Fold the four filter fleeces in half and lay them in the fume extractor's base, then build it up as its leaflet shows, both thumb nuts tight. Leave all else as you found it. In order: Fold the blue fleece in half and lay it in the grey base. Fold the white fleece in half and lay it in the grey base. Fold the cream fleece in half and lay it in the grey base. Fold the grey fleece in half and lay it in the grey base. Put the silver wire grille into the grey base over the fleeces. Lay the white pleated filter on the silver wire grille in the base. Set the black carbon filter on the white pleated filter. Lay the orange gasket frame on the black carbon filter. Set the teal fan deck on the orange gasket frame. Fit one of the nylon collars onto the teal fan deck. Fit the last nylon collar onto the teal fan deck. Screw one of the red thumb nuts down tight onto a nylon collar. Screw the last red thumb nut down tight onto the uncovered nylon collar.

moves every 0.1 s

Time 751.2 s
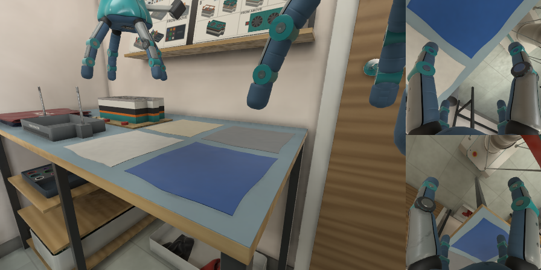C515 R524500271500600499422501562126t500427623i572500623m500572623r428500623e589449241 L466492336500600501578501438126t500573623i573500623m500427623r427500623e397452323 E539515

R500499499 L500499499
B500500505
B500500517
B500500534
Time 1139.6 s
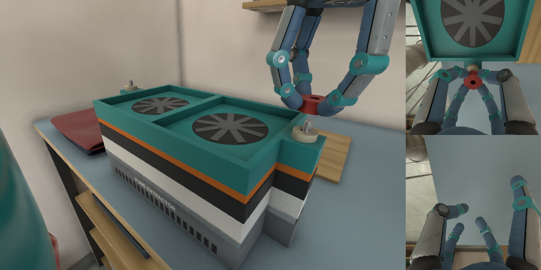C527 R579505259500600500599500511020t500480623i575500622m500514624r468500623e616466198 L527512293500600500491500600023t500518623i519500623m500481624r482500623e475453341 E547527

L499503498i490499496m502514494r512499494
L499503498i490499496m502514494r512499495
L500502499i490499496m502514494r512499495
L500502500i490499496m502514494r512499495
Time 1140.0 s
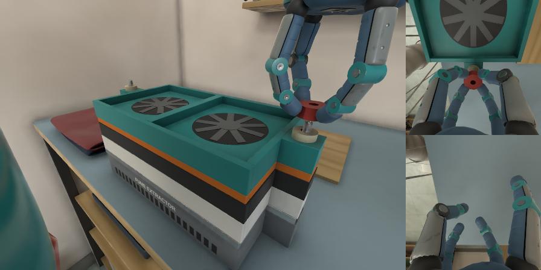C527 R579505259500600500599500511020t500480623i575500622m500514624r468500623e616466198 L527514292500600500491500600023t500518623i519500623m500481624r482500623e475454341 E547527

L499501500i490499496m502514494r512499495
L499501500i490499496m502514494r512499495
L499501499i490499496m502514493r512499494
Li490499496m502514493r512499494
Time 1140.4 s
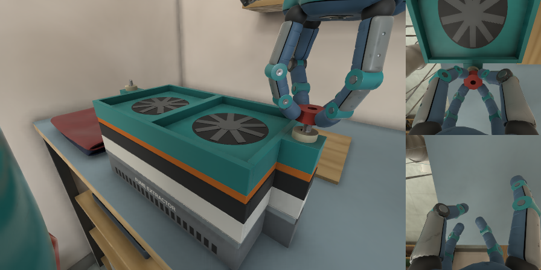C527 R579505259500600500599500511020t500480623i575500622m500514624r468500623e616466198 L528515292500600500491500600023t500518623i519500623m500481624r482500623e475455341 E547527

L499500499i490499496m502514493r512499494
L499501500i490499496m502514494r512499495
L499501500i490499496m502514494r512499495
L499500499i490499496m502514494r512499495
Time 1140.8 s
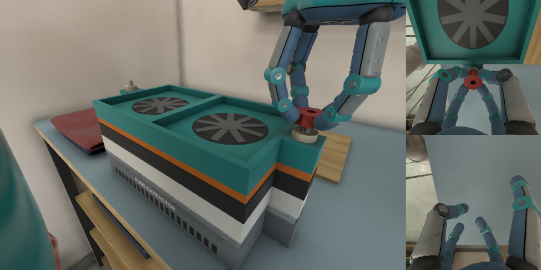C527 R579505259500600500599500511020t500480623i575500622m500514624r468500623e616466198 L527516292500600500491500600023t500518623i519500623m500481623r482500623e475455341 E547527

L500500499i490499496m502514494r512499495
L500501499i490499496m502514494r512499495
L499501500i490499496m502514494r512499495
L499501500i490499496m503514494r512499495
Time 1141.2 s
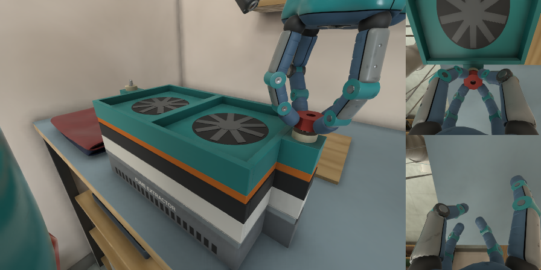C527 R579505259500600500599500511020t500480623i575500622m500514624r468500623e616466198 L527517292500600500491500600023t500518623i519500623m500481624r482500623e475456341 E547527

Lt500490496i489499495m503515493r513499494
Lt500489495i488499495m503517492r515499493
Lt501488494i486499494m503518491r516499492
Li486499493m503519490r517499491
Li486499493m503519490r517499492
L500500500500501500500i486499493m503518490r517499492
L499500500500509500500i486499494m503518491r517499492
L499500500500519499500i486499494m503518491r517499492
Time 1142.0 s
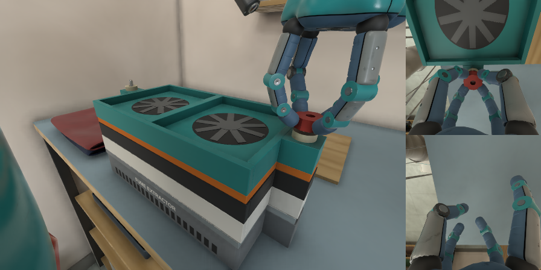C527 R579505259500600500599500511020t500480623i575500622m500514624r468500623e616466198 L528517292500600500493500600023t500518623i519500623m500481623r482500623e475456342 E547527

L499500500500532499500i486499494m503518491r517499492
L499500500500541500500i486498493m503518491r517498492
L499500500500545500500i486498493m503518491r517498492
L499501500500547500500i486498494m503518491r517498492
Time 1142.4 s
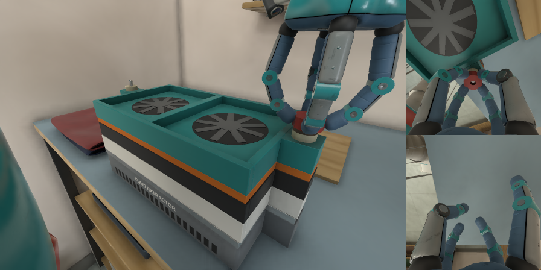C527 R579505259500600500599500511020t500480623i575500622m500514624r468500623e616466198 L528517292500600500549500587023t500518623i518500623m500481623r482500623e475458342 E547527

L499501500500547499500i486498494m503518491r517498492
L499500500500546500500i486498494m503518491r517498492
L499500500500546500500i486498494m503518491r517498492
L499500500500547500500i486498494m503518491r517498492
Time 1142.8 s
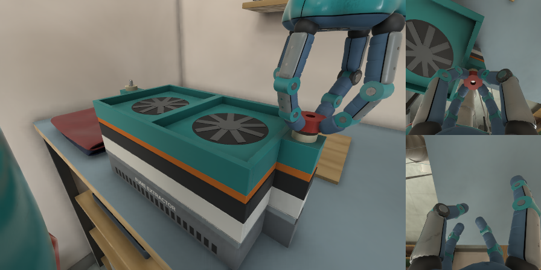C527 R579505259500600500599500511020t500480623i575500622m500514624r468500623e616466198 L528517292500600500593500537023t500518623i518500623m500481623r482500623e476460342 E547527

L499501500500547499500i486498494m503518491r517498492
L499501500500547499500i486498494m503518491r517498492
L499500500500546500500i486498494m503518491r517498492
L499500500500546500500i486498494m503518491r517498492
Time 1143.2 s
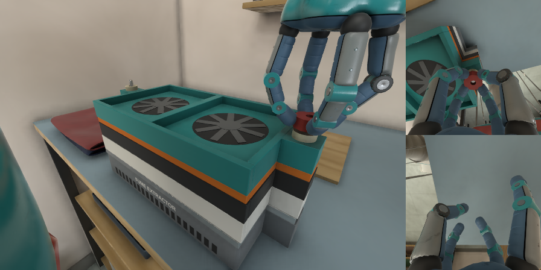C527 R579505259500600500599500511020t500480623i575500622m500514624r468500623e616466198 L528517292500600500595500470023t500518623i518500623m500481623r482500623e476463343 E547527

L499501500499546500500i486498494m503518491r517498492
L499501500499547500500i486498494m503518491r517498492
L499500500500547500500i486498494m503518491r517498492
L499500500500547499500i486498494m503518491r517498492
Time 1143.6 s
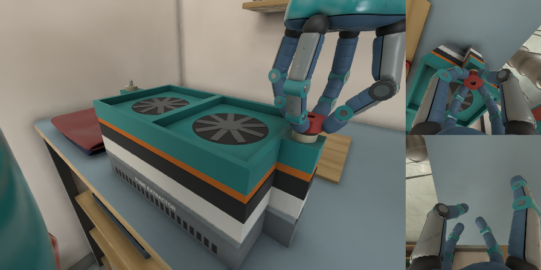C527 R579505259500600500599500511020t500480623i575500622m500514624r468500623e616466198 L528517292500600500562500422023t500518623i518500623m500482623r482500623e476465343 E547527

L499500500500546499500i486498494m503518491r517498492
L500501500500546500500i486498494m503518491r517498492
L500501500500547500500i486498494m503519491r517498492
L500500500500547500500i486498494m503518491r517498492
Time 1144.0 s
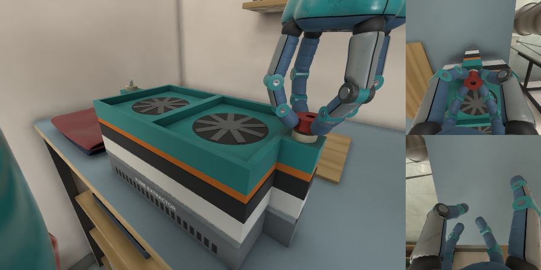C527 R579505259500600500599500511020t500480623i575500622m500514624r468500623e616466198 L528517292500600500491500400023t500518623i518500623m500482623r482500623e476467343 E547527

L500500500500546499500i486498494m503518491r517498492
L500500500499546499500i486498494m503518491r517498492
L500500500499547500500i486498494m503518491r517498492
L500500500500547500500i486498494m503518491r517498492
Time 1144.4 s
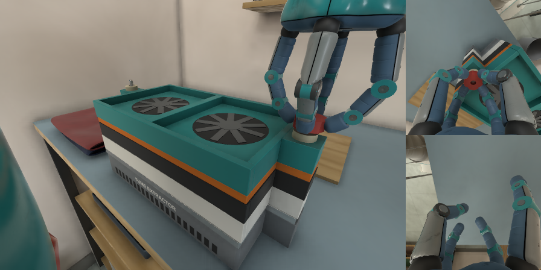C527 R579505259500600500599500511020t500480623i575500622m500514624r468500623e616466198 L527517292500600500430500428023t500518623i518500623m500482623r482500623e476469343 E547527

L500500500500546500500i486498493m503518491r516498492
L500500500500546499500i486498494m503518491r516498492
L500500500500546499500i486498493m503518491r516498492
L500500500500545500500i486498494m503518491r516498492
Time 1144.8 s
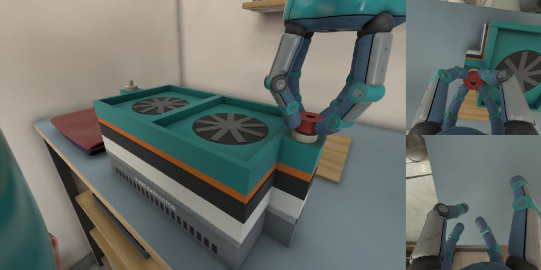C527 R579505259500600500599500511020t500480623i575500622m500514624r468500623e616466198 L527517292500600500402500480023t500518623i519500623m500482623r482500623e476470343 E547527

L500501500500537500500i486498493m503518491r516498492
L500501500500527500500i486498493m504518491r516498492
L500500500500515500500i486498493m504518491r516498492
L500500500500506500500t501488494i486498494m504518491r516498492
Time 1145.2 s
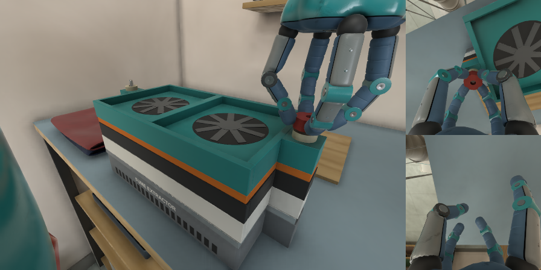C527 R579505259500600500599500511020t500480623i575500622m500514624r468500623e616466198 L527517292500600500404500527023t500518623i519500623m500482623r482500623e477471343 E547527

Li486498494m504518491r516498492
Li486498493m504518491r516498492
Lt501488494i490498496m503517491r512498495
Lt501496499i498498500m503509497r502498500
Lt500517505i522499506m502486504r476499506
Lt500537505i561500497m501463504r444500500
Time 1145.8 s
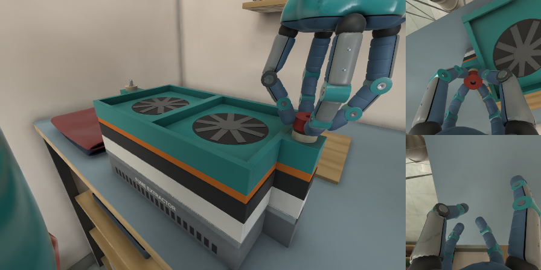C527 R579505259500600500599500511020t500480623i575500622m500514624r468500623e616466198 L528517292500600500404500529026t500520624i521500624m500481624r479500625e477471343 E547527

Lt500549500i568500489m500454501r427500486
Lt500538497m500461498
L499499498t500523495i526500487m500473495
Lt500510497i511500493m500485496r487500491
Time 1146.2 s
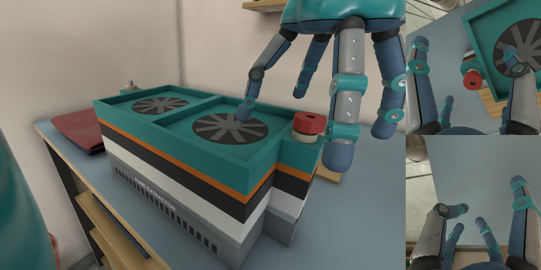C527 R579505259500600500599500511020t500480623i575500622m500514624r468500623e616466198 L527518292500600500404500529119t500568625i586500616m500435625r411500614e477471343 E547527

Lt500505498i508500494r493500494
Li507500495
L499498500500499500500t500496500i506500495m500504500
L499498500500496500500t500487500m500512500
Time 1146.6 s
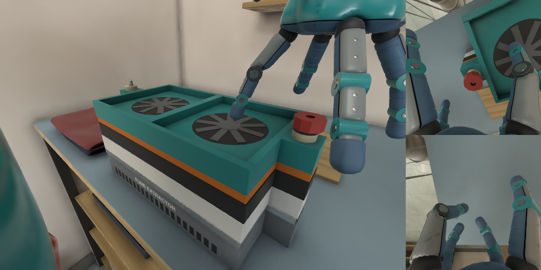C527 R579505259500600500599500511020t500480623i575500622m500514624r468500623e616466198 L527518292500600500404500529126t500573623i594500610m500428623r406500611e477471343 E547527

L500499499500492500500m500512500
L500499499500487500500t500490499m500511499r497500497
L500499499500483500500t500493500m500510500
L499498500500482500500t500495500m500511500
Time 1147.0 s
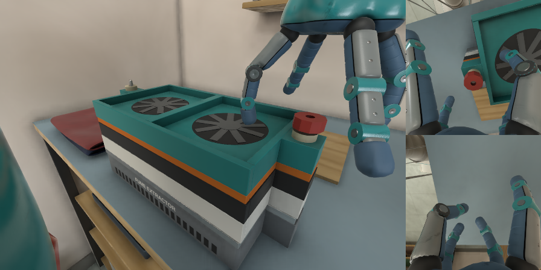C527 R579505259500600500599500511020t500480623i575500622m500514624r468500623e616466198 L528518292500600500401500511101t500558623i593500612m500443623r407500612e477471343 E547527

L499499500500482500500t500495500m500512500
L499499499500481500500t500494500m500511500
L499499499500481500500t500493500m500512500
L499499499500482500500t500492500m500512500
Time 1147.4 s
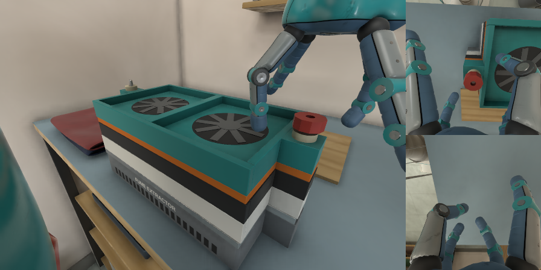C527 R579505259500600500599500511020t500480623i575500622m500514624r468500623e616466198 L527518292500600500401500483082t500551623i593500612m500456623r407500612e476471343 E547527

L499499499500482500500t500492500m500512500
L500498500500481500500t500492500m500512500
L500498500500481500500t500492500m500512500
L499499499500482500500t500488500m500506500
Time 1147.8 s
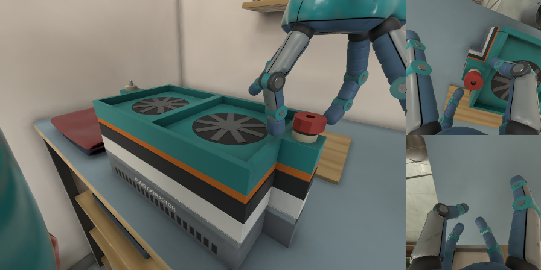C527 R579505259500600500599500511020t500480623i575500622m500514624r468500623e616466198 L528518292500600500410500456058t500541623i593500612m500469623r407500612e476471343 E547527

L499499499500482500500t500488500m500506500
L499499500501482500500t500488500
L499499500501482501500t500498499m500505499
L499499499500481501500t500495498i502500498m500510496r498500498
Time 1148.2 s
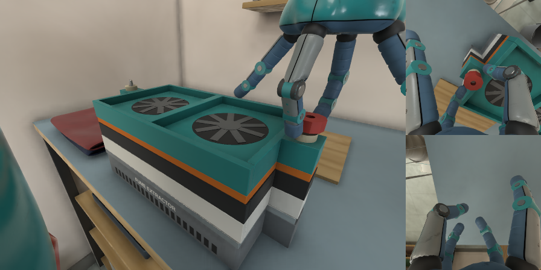C527 R579505259500600500599500511020t500480623i575500622m500514624r468500623e616466198 L527518293500600500425500434040t500529623i593500612m500475623r407500612e476470343 E547527

L500499499500481500500t500499500i504500497m500502500r496500497
L500499499500482500500t500494499i503500498m500506498r497500497e500496500
L499499499500482500500t500491498i501500500m500509497r499500500
L499498500500481500500t500489496i496500503m500513494r503500503
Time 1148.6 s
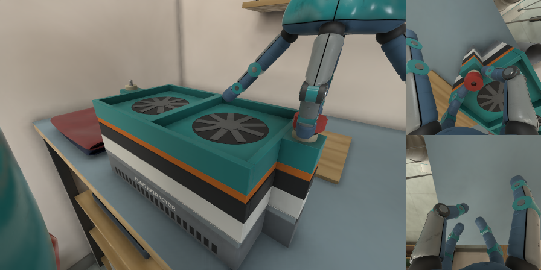C527 R579505259500600500599500511020t500480623i575500622m500514624r468500623e616466198 L528518292500600500443500418032t500526622i594500611m500480622r407500611e476469343 E547527

L499498500500481500500t500501501i502500498m500494501r497500497
L498498499500482500500t500504502m500492502r496500496
L498498499500482500500t500504503i504500497m500491503
L499499499500481500500t500502501i503500497m500495501
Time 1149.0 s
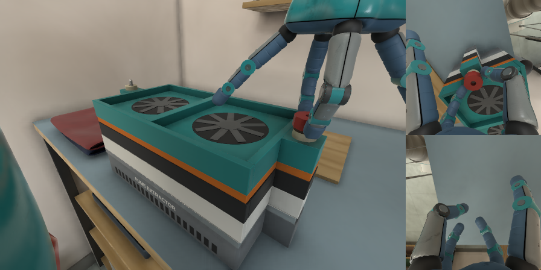C527 R579505259500600500599500511020t500480623i575500622m500514624r468500623e616466198 L527518292500600500468500405034t500524623i592500612m500477623r406500610e476469343 E547527

L500499499500481500500i503500497m500499500
L500499499500482500500t500499500m500501500
L499499499500483500500
L499499500500486500500m500501500
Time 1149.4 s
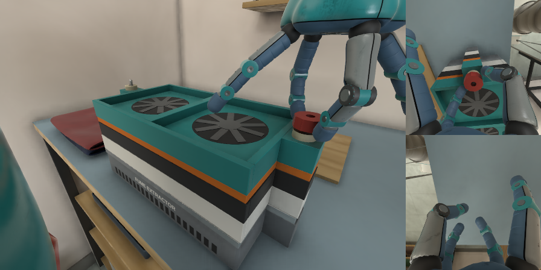C527 R579505259500600500599500511020t500480623i575500622m500514624r468500623e616466198 L527518292500600499499499400037t500525623i595500609m500474623r404500608e476469343 E547527

L499499500500489500500
hold
L499499499501498500500
hold
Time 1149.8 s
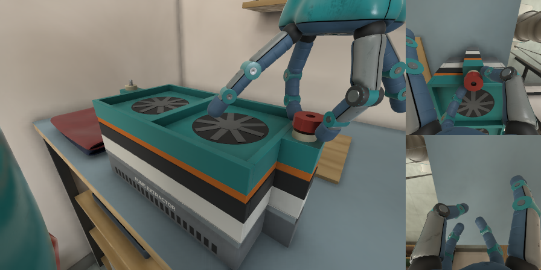C527 R579505259500600500599500511020t500480623i575500622m500514624r468500623e616466198 L527518292500600500509500400036t500524624i596500609m500475623r404500608e476468343 E547527

hold
Lt500495500m500505500
Lt500494500
Lt500494500m500505500
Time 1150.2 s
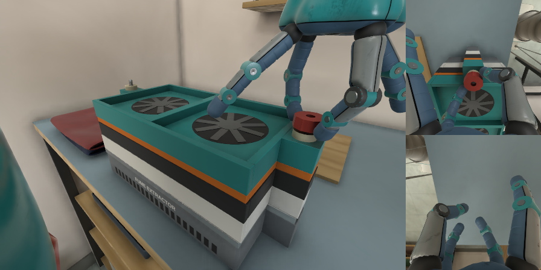C527 R579505259500600500599500511020t500480623i575500622m500514624r468500623e616466198 L527518292500600500509500400030t500521624i596500609m500478623r404500608e476468343 E547527

Lt500494500m500506500
Lt500499500m500506500
Lt500500499m500503500
Lt500494497i500500501m500506497r501500501
Lt500490496i497500503m500510495r502500502
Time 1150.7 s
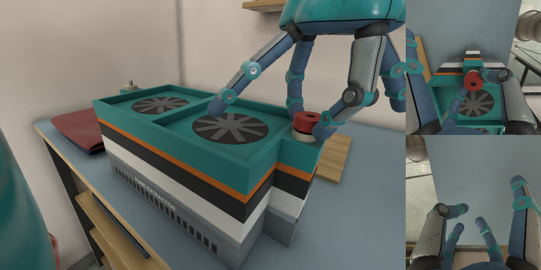C527 R579505259500600500599500511020t500480623i575500622m500514624r468500623e616466198 L527518292500600500509500400026t500520624i596500609m500481624r404500608e476468343 E547527

Lt500489495i495500504m500512493r505500504
Li493500505m500512494r505500504
Li493500505r505500504
Li495500503r505500504
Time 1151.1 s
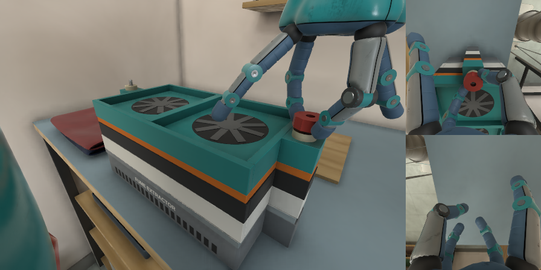C527 R579505259500600500599500511020t500480623i575500622m500514624r468500623e616466198 L527518292500600500509500400023t500518623i587500616m500482623r409500612e476468343 E547527

Lr505500504
Lr506500504
Li502500499r506500504
Lr506500503
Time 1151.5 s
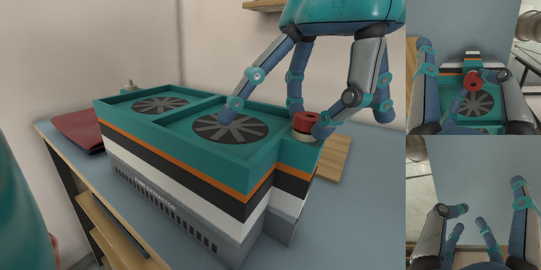C527 R579505259500600500599500511020t500480623i575500622m500514624r468500623e616466198 L527518292500600500509500400023t500518623i582500620m500482623r415500617e476468343 E547527

Lr506500503
Lr506500503
hold
Lr504500502
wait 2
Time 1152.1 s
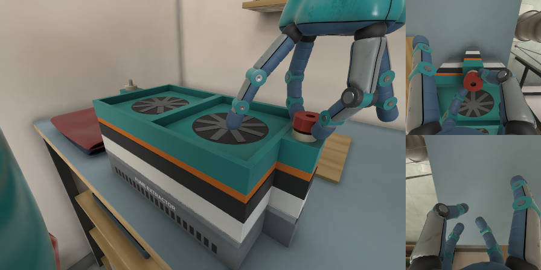C527 R579505259500600500599500511020t500480623i575500622m500514624r468500623e616466198 L527518292500600500509500400023t500518623i584500618m500482623r423500621e476468343 E547527

L499498500500504500500
L499498500500510500500
L500498499500514500500
L500498499500515500500
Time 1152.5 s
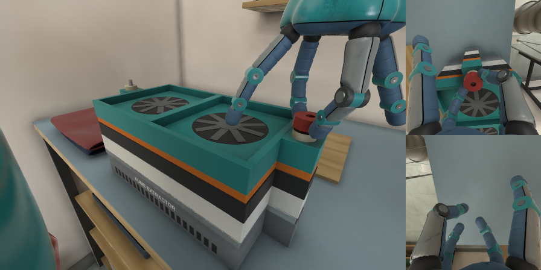C527 R579505259500600500599500511020t500480623i575500622m500514624r468500623e616466198 L527518292500600500494500400023t500518623i584500618m500482623r423500621e476469343 E547527

L499498499500516500500
L499498499500516500500
L500498499500515499500
L500498499500515499500
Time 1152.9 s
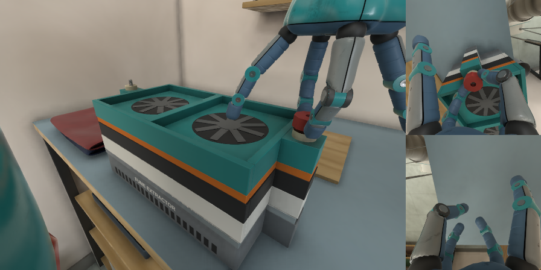C527 R579505259500600500599500511020t500480623i575500622m500514624r468500623e616466198 L527518292500600500471500404023t500518623i584500618m500482623r423500621e476469343 E547527

L499498499500516500500
L499498499500516500500
L500498499500515500500
L499498499500515500500
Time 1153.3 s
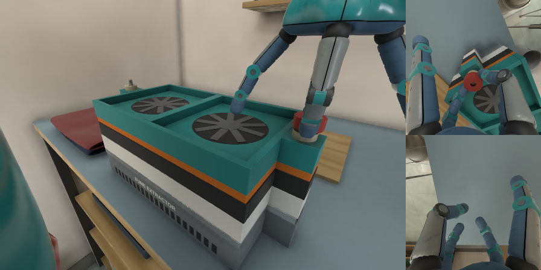C527 R579505259500600500599500511020t500480623i575500622m500514624r468500623e616466198 L527518292500600500450500413023t500518623i584500618m500481623r423500621e476470343 E547527

L499498499500515500500
L499498499500516500500
L499498499500516500500
L500498499500515499500
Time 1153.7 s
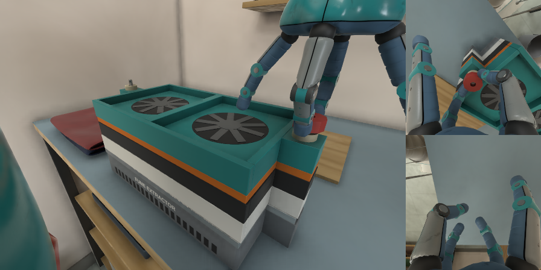C527 R579505259500600500599500511020t500480623i575500622m500514624r468500623e616466198 L527518292500600500431500427023t500518623i584500618m500481623r423500621e476470343 E547527

L500498499500515499500
L499498499500516500500
L499498499500512500500
L500498499500506500500
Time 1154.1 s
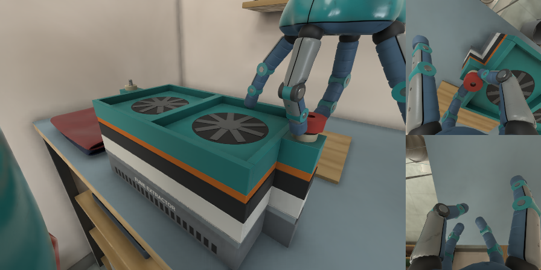C527 R579505259500600500599500511020t500480623i575500622m500514624r468500623e616466198 L527518292500600500419500442023t500518623i584500618m500481623r423500621e476471343 E547527

hold
hold
hold
L499498499500508500500
L499498499500524500500
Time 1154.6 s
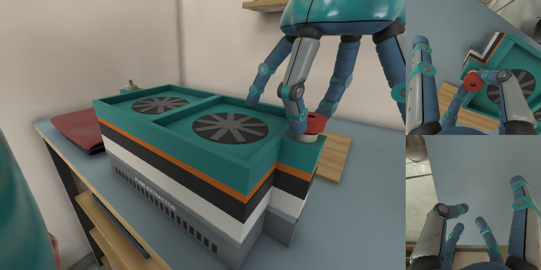C527 R579505259500600500599500511020t500480623i575500622m500514624r468500623e616466198 L527518292500600500416500446023t500518623i584500618m500481623r423500621e476471343 E547527

L499498499499535499500
L499498499499538499500
L499498499500539499500
L500498499500540500500
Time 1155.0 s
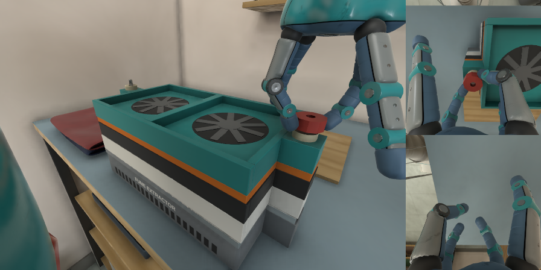C527 R579505259500600500599500511020t500480623i575500622m500514624r468500623e616466198 L527518292500600500400500498023t500518623i584500618m500481623r423500621e476472343 E547527

L500498499500531500500
L499498499500515500500
hold
hold
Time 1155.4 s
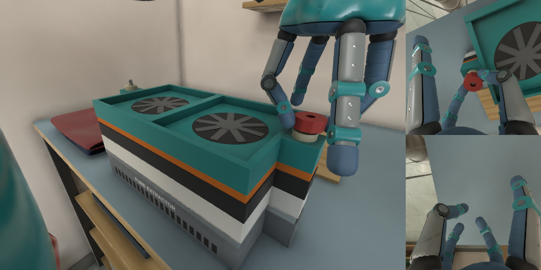C527 R579505259500600500599500511020t500480623i575500622m500514624r468500623e616466198 L527518292500600499403500526023t500518623i584500618m500481623r424500621e476473343 E547527

L499499499500500500500t500493498m500509496r501500501
Lt500498499m500503499r501500500
Lt500501500m500499500r500500499
Lt500502500m500498500r499500500
Lt500503500m500497500r499500500
Lt500503500m500497500
Lr499500500
Li506500496r490500494
Lt500501500i508500494r487500492
